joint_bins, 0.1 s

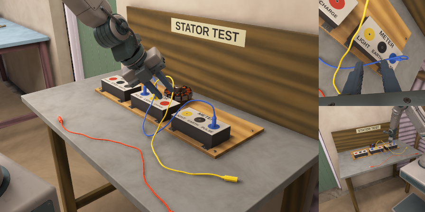R joints -37 33 -43 123 -2 1 -28, 583 -62 158, 50 -33 -80, 43 -71 56, 27. Torso joints 566. Base. Camera -66 -541 491, 72 55 -43, 60 -80 -2

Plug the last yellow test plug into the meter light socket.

133 128 129 127 120 132 120 64 128 128 128 128
